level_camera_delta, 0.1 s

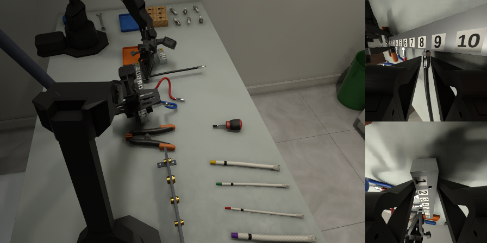R -134 650 598, 9 90 43, -97 18 -19, 30. L -132 645 776, 4 67 -74, 2 74 67, 15. Camera 672, 0 76 65, 100 0 0

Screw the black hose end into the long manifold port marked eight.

R500500500500500500496 L500500500499500500510
